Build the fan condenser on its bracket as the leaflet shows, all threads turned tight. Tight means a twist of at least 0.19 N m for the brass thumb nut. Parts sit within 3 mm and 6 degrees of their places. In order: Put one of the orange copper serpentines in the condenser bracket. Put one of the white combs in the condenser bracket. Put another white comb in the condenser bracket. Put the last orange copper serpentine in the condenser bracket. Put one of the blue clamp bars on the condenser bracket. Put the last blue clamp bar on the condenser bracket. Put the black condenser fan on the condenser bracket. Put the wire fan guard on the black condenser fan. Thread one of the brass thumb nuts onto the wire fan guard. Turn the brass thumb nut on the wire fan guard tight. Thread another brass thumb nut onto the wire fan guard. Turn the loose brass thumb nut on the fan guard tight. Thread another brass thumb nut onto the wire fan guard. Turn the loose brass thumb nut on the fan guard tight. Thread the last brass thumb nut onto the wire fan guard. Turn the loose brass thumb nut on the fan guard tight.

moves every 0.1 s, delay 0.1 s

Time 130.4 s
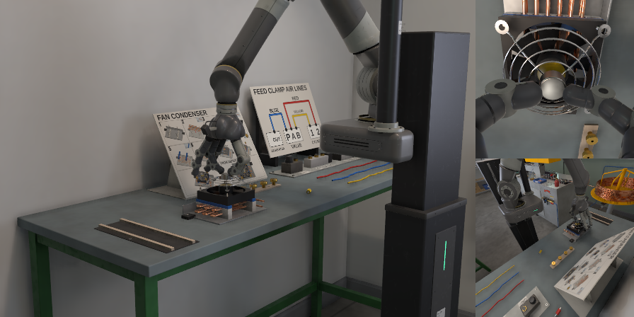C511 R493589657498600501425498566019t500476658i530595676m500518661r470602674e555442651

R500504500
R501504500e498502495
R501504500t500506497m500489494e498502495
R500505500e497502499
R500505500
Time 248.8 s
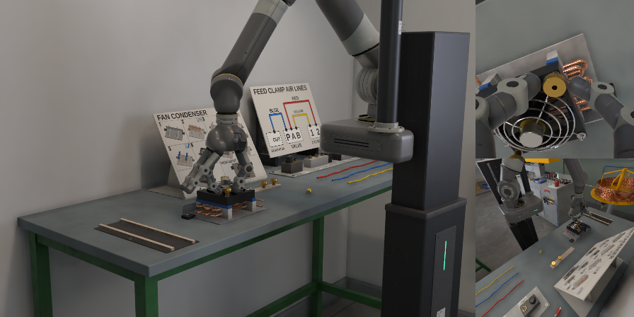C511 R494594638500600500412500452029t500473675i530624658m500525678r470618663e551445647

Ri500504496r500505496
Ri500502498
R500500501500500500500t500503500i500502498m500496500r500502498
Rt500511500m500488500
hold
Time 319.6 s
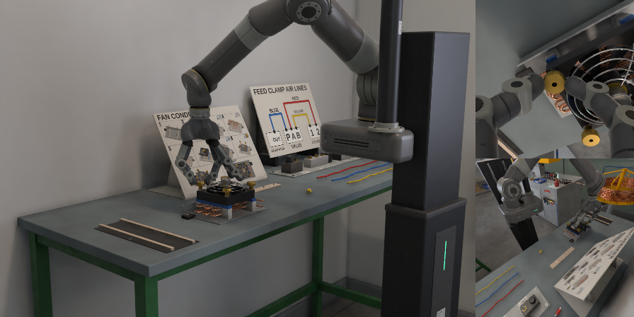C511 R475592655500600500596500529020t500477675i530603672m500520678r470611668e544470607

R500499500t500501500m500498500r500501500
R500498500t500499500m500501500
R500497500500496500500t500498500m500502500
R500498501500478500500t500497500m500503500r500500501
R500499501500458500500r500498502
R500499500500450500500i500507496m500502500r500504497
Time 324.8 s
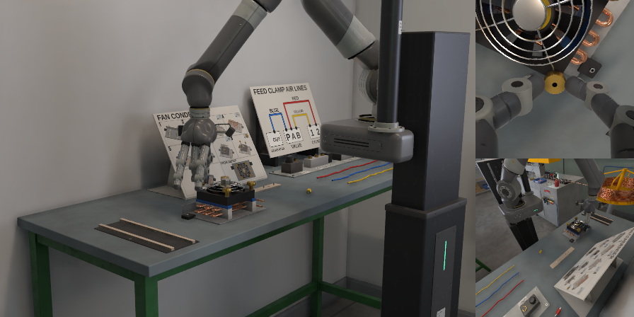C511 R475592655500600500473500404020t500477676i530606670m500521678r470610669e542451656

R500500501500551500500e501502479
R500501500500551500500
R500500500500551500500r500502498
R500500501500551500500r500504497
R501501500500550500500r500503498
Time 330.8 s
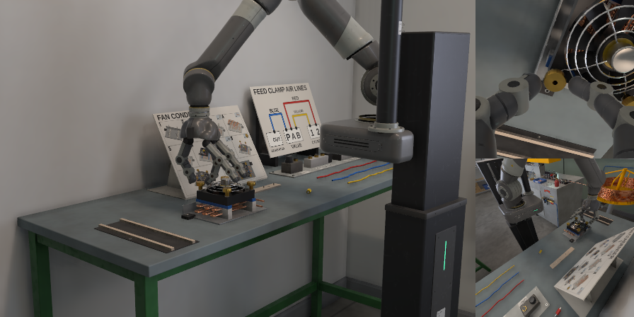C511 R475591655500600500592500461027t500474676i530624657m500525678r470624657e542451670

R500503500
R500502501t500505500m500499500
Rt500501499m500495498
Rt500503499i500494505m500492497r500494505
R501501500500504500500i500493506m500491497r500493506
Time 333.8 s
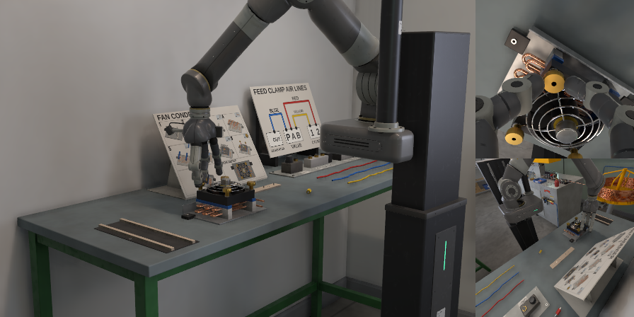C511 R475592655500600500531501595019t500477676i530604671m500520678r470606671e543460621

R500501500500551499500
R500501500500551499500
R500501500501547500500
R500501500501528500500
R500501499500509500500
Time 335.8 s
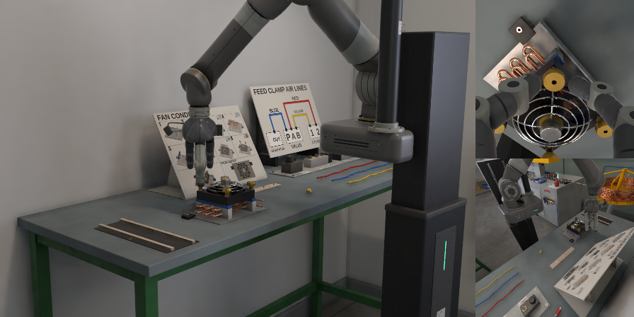C511 R475591655500600500484500599028t500474676i530623658m500525678r470623658e544458625

R500500499500449500500r500501499
R501500500500450500500i500501499
R500499501500450500500i500503497
R501499501500450500500
R500500500500450500500
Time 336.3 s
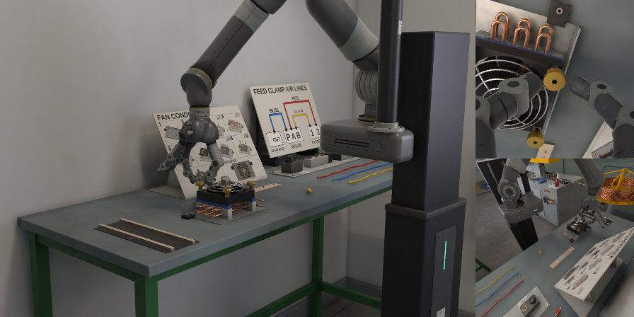C511 R475591655500600500408500540028t500474676i530622659m500525678r470624657e543453637

R500500500500450500500e499497517
R500499500499449500500
R501500500500449499500
R500500501500450500500
R500500500500450500500
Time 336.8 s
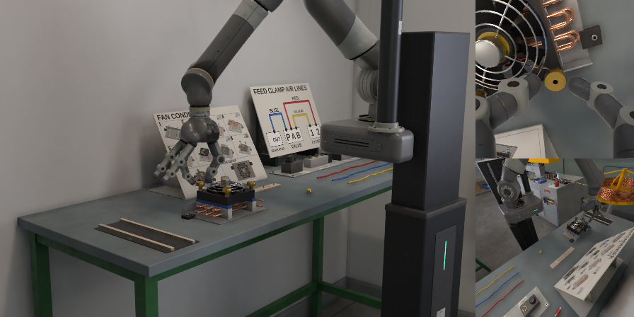C511 R475591655500600500417500444028t500474676i530622659m500525678r470624657e543451648

R501500500500450500500e499499515
R500500500500449500500
R500500500500449500500
R500500501500450500500
R500500500500450500500
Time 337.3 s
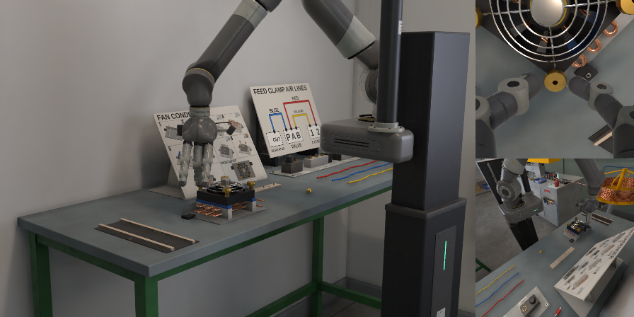C511 R475591655500600500501500400028t500473676i530622659m500525678r470624657e543450658

R500500500500450500500
R500500500500450500500e499502515
R500500500500449499500
R500500500500453499500
R500500501499472500500
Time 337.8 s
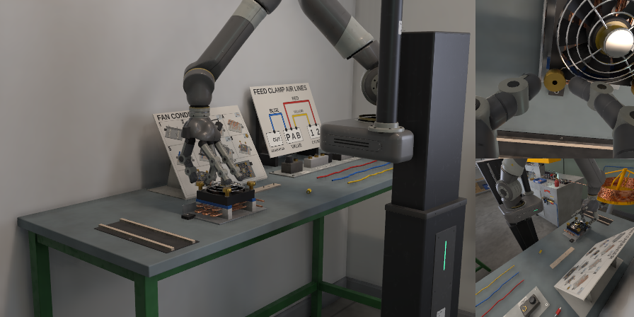C511 R475591655500600500579500439028t500473676i530622659m500525678r470624657e542451668

R500500500499491500500
hold
hold
R500501500t500504500i500503498m500495500
R501503501t500505500m500494500
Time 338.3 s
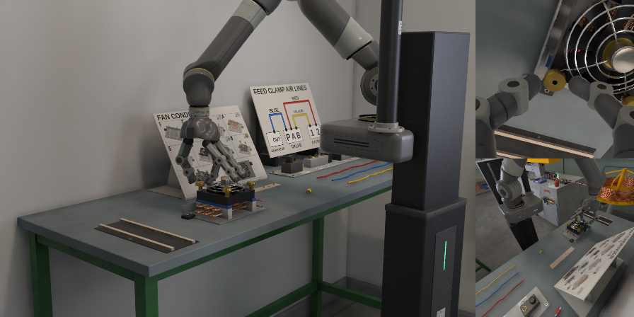C511 R475591655500600500592500461028t500473676i530622659m500525678r470624657e542452671

hold
R500501500t500505500m500498499
Rt500501499i500500501m500495498r500499501
R500500500500504500500t500503499i500494505m500492497r500493506
R500500500500522500500i500493506
R500500500500541500500i500492507r500492506e501497482
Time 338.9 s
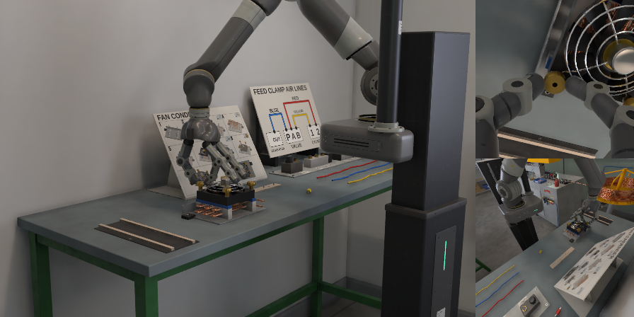C511 R475592655500600500591500458020t500477676i530624658m500521678r470623658e542452671

R500500500501550500500t500504499i500497502r500492506
R500500500501551500500i500499501r500492506
R500500500500551500500r500492505
R500500501500551500500i500497502r500493504
R500500500500551500500i500499501
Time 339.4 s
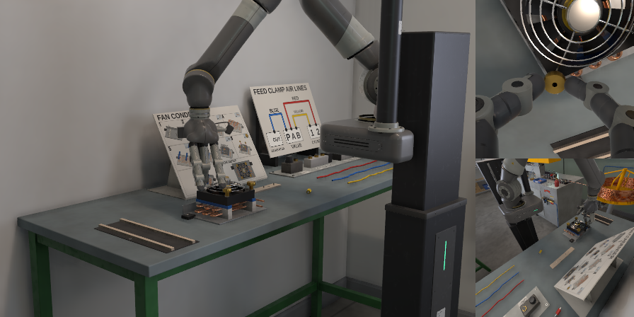C511 R475592655500600500532500405019t500477676i530615666m500520678r470612667e542451661

R500500500500551500500t500503499r500496502
R500500501500551500500i500499501e501501479
R500500501500550500500i500499500
R500500501501550500500
R500500501501551500500
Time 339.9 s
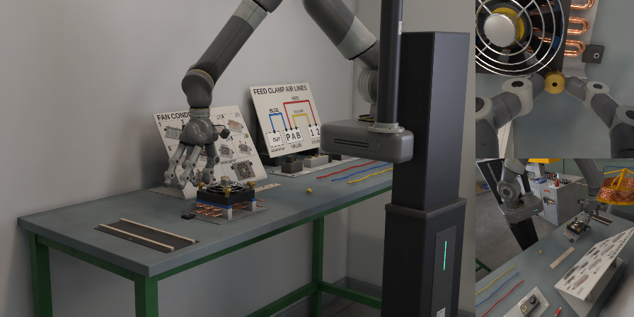C511 R475592655500600500430500428019t500478676i530612667m500521678r470605671e543451651

R500500501500551500500
R500500501500551500500
R501500500500550500500i500506496e500504478
R501500500500550500500
R501501500500551500500
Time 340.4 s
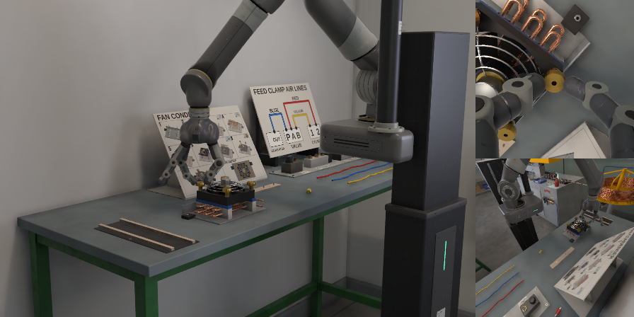C511 R475592655500600500402500519018t500478676i530607671m500520678r470604671e543453640

R501501500500551500500
R501501500500551500500
R501501500500551500500e501511475
R500501500500550500500
R500501500500550500500
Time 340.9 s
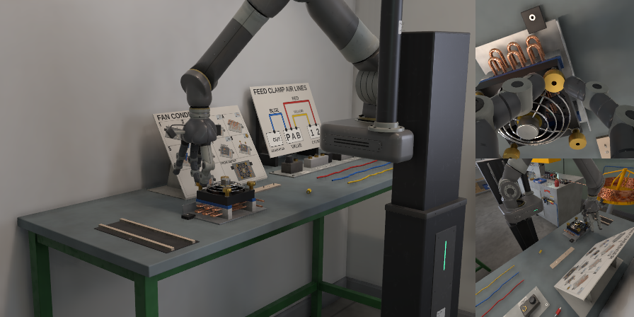C511 R475592655500600500464500593018t500477676i530613667m500520678r470604671e543456628

R500501500500551500500
R500501500500551500500
R500501500501550499500
R500501500500550499500e500520472
R500501500500551500500
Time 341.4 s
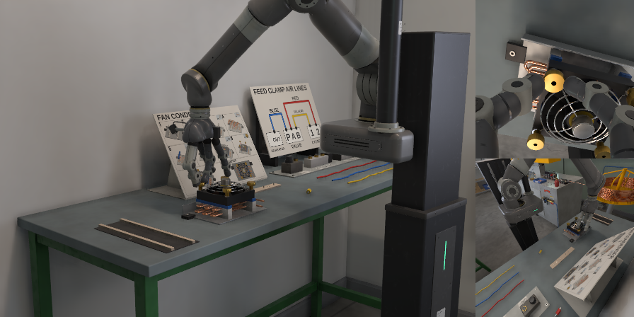C511 R475592655500600500558500582018t500477676i530613667m500519678r470604671e543464616

R500501500501547500500
R500501500500529500500
hold
hold
hold
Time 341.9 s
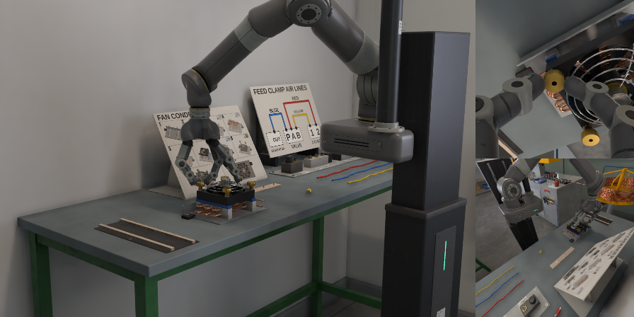C511 R475592655500600500596500529019t500478676i530613667m500520678r470604671e544471606

R500500500t500502499m500497499
R500499500t500499500m500499500
R500498500t500498500m500502500
R500497500500497500500t500497500m500503500
R500498500500478500500t500497500
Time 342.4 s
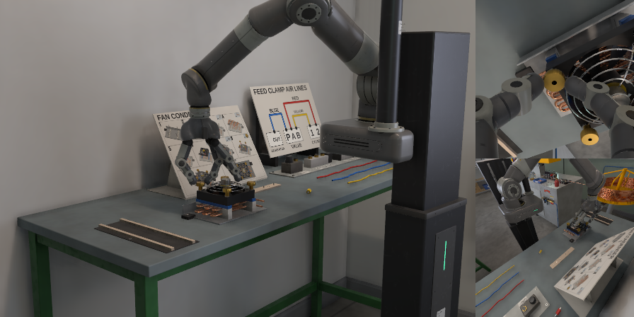C511 R475592655500600500596500529020t500477676i530613667m500521678r470604671e544471606

R500500501500458500500i500503497m500503500r500506497
R500500501500450500500i500507494r500512493
R500499500500449500500t500499500i500506496r500515490
R500499500500449500500i500507495r500513490
R500500500500450500500r500509493
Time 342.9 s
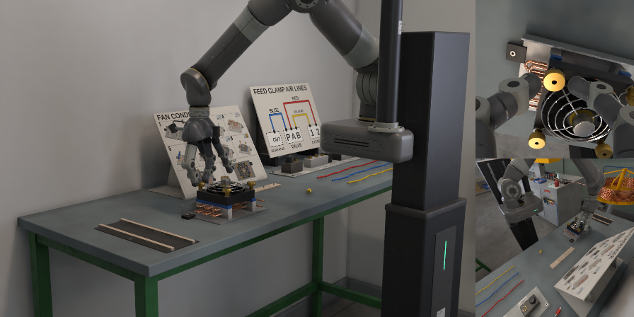C511 R475591655500600500542500591027t500474676i530616665m500524678r470617664e544463617

R500500500500450500500i500508493r500506495e500488521
R501499500500449500500
R501499500500449500500
R500500501499450500500
R500500501499450500500e499493521
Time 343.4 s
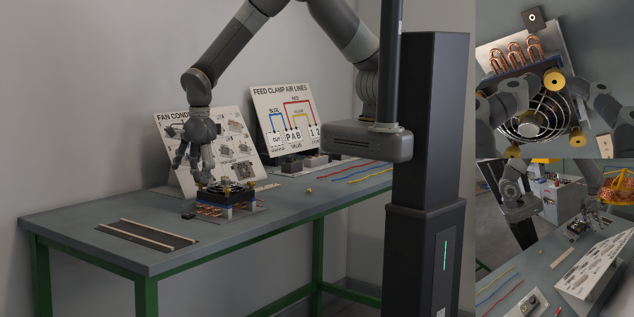C511 R475591655500600500446500584027t500473676i530624657m500524678r470624657e544456630

R500499500500450500500
R501500499500449500500
R500500500500449500500
R500500501500450500500
R500499501500450500500
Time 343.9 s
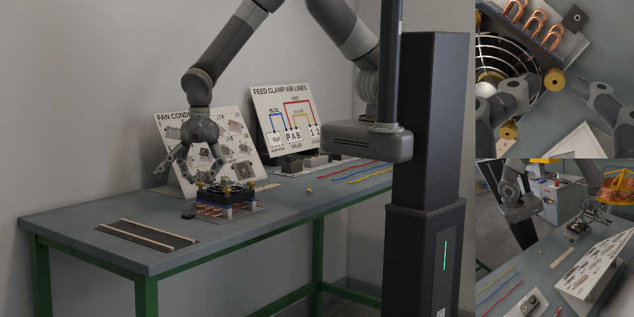C511 R475591655500600500400500501027t500473676i530625657m500524678r470624657e543452642

R501500500500450500500e499498517
R501500500500450499500
R500500500500450499500
R500500501500449500500
R500500501499449500500
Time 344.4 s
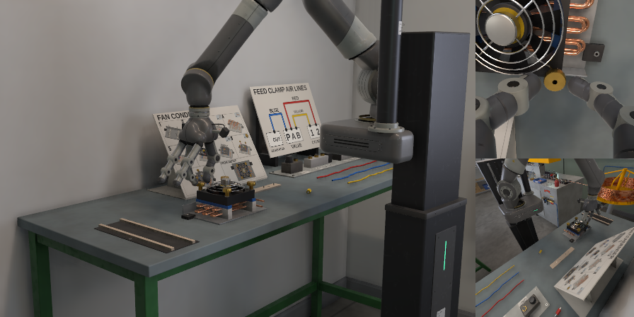C511 R475591655500600500445500417027t500473676i530625657m500524678r470624657e543451652

R500499500499450500500e499499516
R500500500500450500500
R500500499500449500500
R500500500500450500500
R500500501500450500500
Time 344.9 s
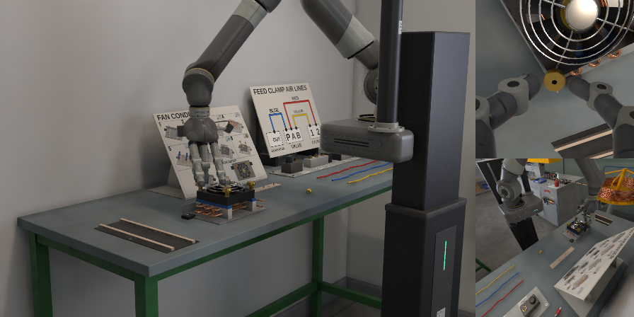C511 R475591655500600500531500405027t500473676i530625657m500524678r470624657e543450662

R501500500500450500500
R500500500500453500500e500502514
R500500500500471500500
R500500500
hold
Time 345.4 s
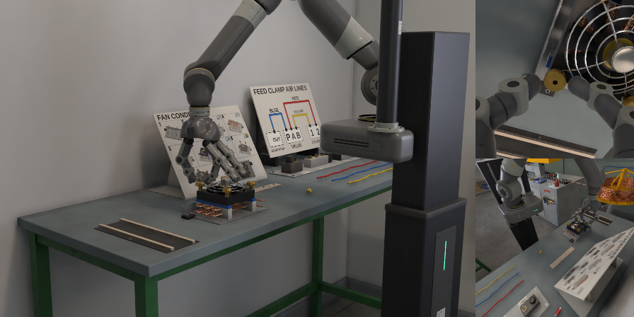C511 R475591655500600500592500461027t500473676i530625657m500524678r470624657e542451670

hold
R500502500t500505500m500495500
R500503500
R500502500m500495500
Rt500505500m500500499
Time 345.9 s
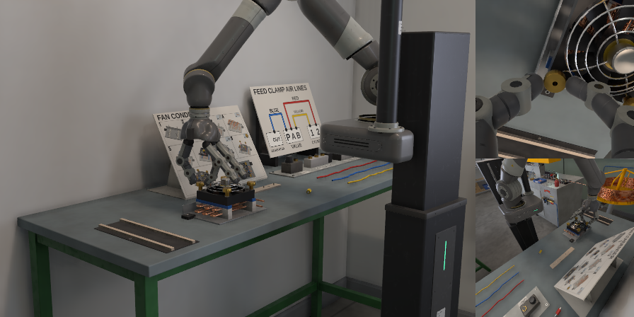C511 R475592655500600500592500460021t500477676i530625657m500522678r470624657e542452670

Rt500501500m500497499
R500501500500503500500t500503499i500495504m500493498r500497503
R501501500500522500500i500493506r500493506
R501500500500542500500i500493506r500493506
R500500500500550500500t500503498i500492506r500493506
R499500500500551500500i500492506r500494505e500498481
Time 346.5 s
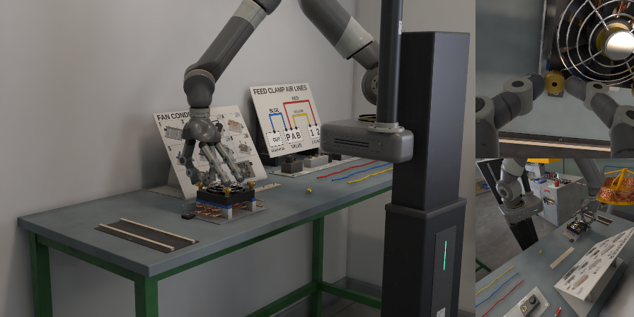C511 R475592655500600500573500432019t500478676i530619662m500520678r470619662e542451667

R499500500500551500500t500504499i500492506
R500500500500551500500t500503499i500492505
R500500501500550500500
R500501501500550500500e501501480
R500501501500551500500i500497502
